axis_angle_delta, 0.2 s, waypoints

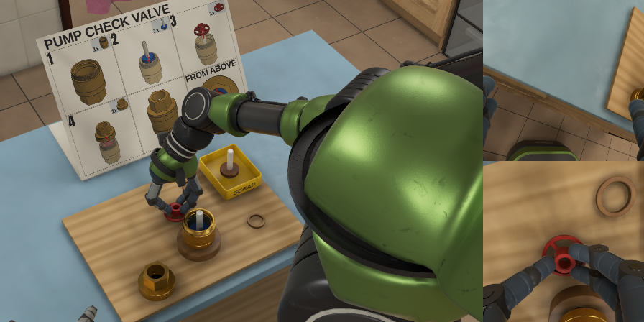R 664 -112 39, 0 -1 -100, -39 -92 1, 13, tips 0 -17 145, 12 14 146, -12 13 146. L 534 256 100, 53 -27 -81, 6 -93 35, 126, tips 0 75 145, 12 -74 147, -12 -74 147. Camera -38 517 1128, 46 -53 -71, -73 -68 4

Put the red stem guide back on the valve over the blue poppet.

right position: -0.1 0.0 3.6; rotation: -0.67 -0.28 -0.69 0.1; gripper: 0.0; thumb: 0.0 0.5 -0.1; index: 0.0 -0.4 -0.1; middle: 0.0 -0.4 -0.2
left position: 0.0 0.0 0.0; rotation: 0.36 -0.93 0.02 0.1
